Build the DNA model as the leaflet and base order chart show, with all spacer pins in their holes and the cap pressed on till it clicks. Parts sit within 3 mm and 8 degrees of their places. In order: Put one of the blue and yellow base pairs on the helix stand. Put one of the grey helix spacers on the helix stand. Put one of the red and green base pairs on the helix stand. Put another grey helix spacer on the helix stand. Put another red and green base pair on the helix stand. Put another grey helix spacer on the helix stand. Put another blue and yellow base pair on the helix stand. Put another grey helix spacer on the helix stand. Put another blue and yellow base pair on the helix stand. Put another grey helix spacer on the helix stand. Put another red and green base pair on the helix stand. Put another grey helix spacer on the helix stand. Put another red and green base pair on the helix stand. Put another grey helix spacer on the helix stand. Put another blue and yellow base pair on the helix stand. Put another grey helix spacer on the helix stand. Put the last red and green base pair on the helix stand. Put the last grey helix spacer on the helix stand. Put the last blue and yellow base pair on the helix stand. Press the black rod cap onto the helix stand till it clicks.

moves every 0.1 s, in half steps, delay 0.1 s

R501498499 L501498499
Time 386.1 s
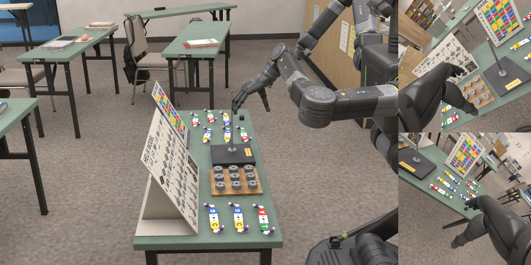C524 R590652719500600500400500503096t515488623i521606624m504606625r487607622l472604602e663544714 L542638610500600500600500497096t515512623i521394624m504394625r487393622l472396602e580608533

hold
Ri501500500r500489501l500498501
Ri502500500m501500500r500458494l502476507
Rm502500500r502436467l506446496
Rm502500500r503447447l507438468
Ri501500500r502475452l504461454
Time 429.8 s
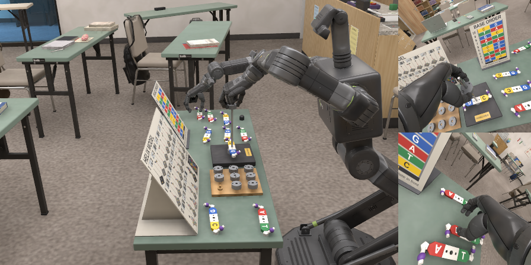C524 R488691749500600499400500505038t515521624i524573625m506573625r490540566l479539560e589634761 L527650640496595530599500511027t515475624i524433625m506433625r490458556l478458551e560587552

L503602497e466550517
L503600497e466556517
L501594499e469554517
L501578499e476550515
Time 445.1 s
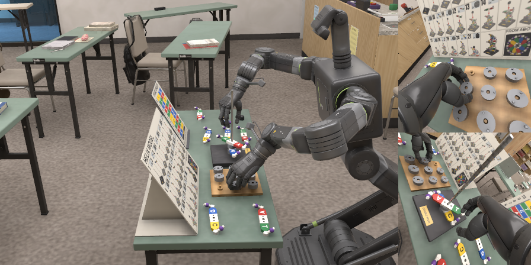C524 R529672661501600498422500437038t515520624i524573625m506573625r490540565l478540557e576628753 L526695576482595525581500558030t515477625i524433626m506432626r490459566l478460559e581622509

R508504514500470500500 L501496499t502478494i498510497m500510496l501500497
R507502510501462499500l501500501 L501474499r500500497
R507502510501460499500l501500501 L501446504t502479494i498511497m500512496r500500497l501499498
R508502509500460500500e507498504 L501420516499502501500l501499498e503460503
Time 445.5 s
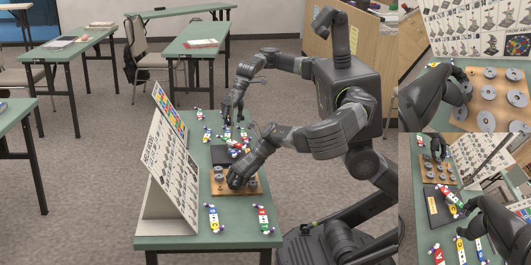C524 R531673665502600499438500421038t515520624i524573625m506573625r490540566l479540559e580629755 L526692576482595525581500558027t515475624i524433625m506432625r490459563l479460556e582620508

R507502510499460501500 L503404531500504500500r500500497l500500498e493450516
R507502510499460501500 L501400550500508500500r500500497l500500498e481446521
R507504510500460500500 L501410564500514500500e473450532
R507504510500460500500 L501412569500516500500m499511496r500499497l500499498e471448537
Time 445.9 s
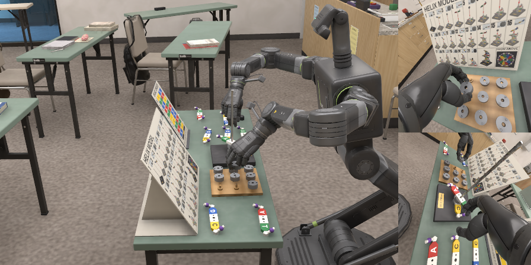C524 R533674667502600499464499407038t515520624i524573625m506573625r490540566l479539560e580630756 L527673583483595526584500555027t515475624i524434625m507433625r490459559l479460553e579610512

R507502510501460501500 L500410571500514500500e470444544
R510504510501460501500 L501408572500512500500e471442548
R507502510500460500500 L501410572500514500500r500499499l500499499e477442548
R508504511500460500500 L502410571500514500500
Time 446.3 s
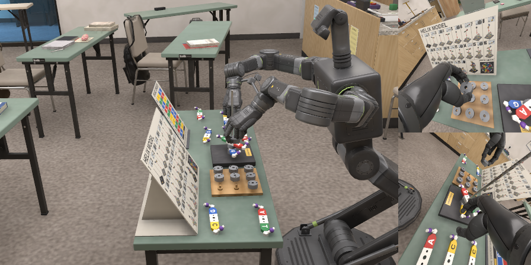C524 R534675669502600500488500401038t515520624i524573625m506573625r490540566l479539560e579631755 L526657597485595527588500547027t515475624i524434625m506433625r490459557l479459552e575601519

R508506511500460500500 L502408571500514500500
R510508513500460500500 L502410571500514500500r499499499
R510508513500460500500 L500410571500514500500e488452554
R510506513501460501500 L500412571501516499500e493454552
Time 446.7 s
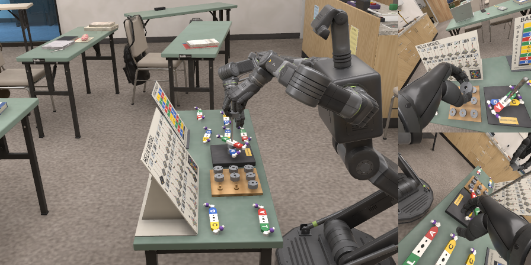C524 R535677671502600500518500402038t515520624i524573625m506573625r490540566l479539560e577633753 L527638612488595528593500538027t515475624i524434625m506433625r490458556l478458551e571590530

R511506511501460501500 L501414572501516501500
R511504511500460500500 L502426579501510501500
R510504510500460500500 L502448585
R507504510500460500500 L502478576
